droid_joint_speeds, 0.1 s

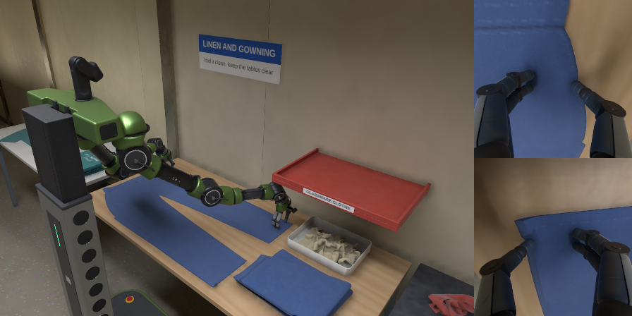R joints 25 46 39 21 -50 146, 726 -489 18, -1 0 -100, -100 -1 1, 57, tips 0 -37 145, 12 38 147, -12 38 147. L joints 19 27 72 13 -62 159, 671 398 18, -1 0 -100, 100 0 -1, 57, tips 0 37 146, 12 -37 147, -12 -37 147. Torso joints 580. Base. Camera -567 -1324 1107, 68 60 -43, 67 -74 1

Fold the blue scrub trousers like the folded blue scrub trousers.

[0.01, -0.04, 0.08, -0.01, -0.04, 0.01, 0.62, 0.000, 0.011, 0.000, 0.000, 0.000, 0.000, 0.000, 0.000, 0.000, 0.01, -0.04, 0.06, 0.00, -0.02, 0.00, 0.62, 0.000, -0.011, 0.000, 0.000, 0.011, -0.001, 0.000, 0.011, -0.001, 0.000, 0.000, 0.000, 0.00]
